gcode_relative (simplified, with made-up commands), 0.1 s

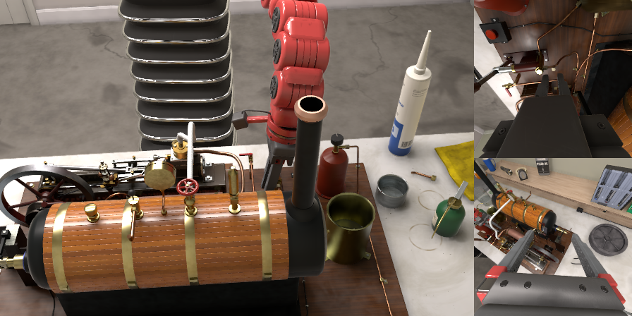R 749 -206 1315, 60 50 -62, 54 -83 -16, 80. L 680 289 986, 9 -20 -98, 99 11 7, 18. Camera 1370 286 1782, -69 -5 -72, -5 100 -3

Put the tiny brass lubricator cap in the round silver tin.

T2 G91 G1 X0.6 Y-1.7 Z-6.6
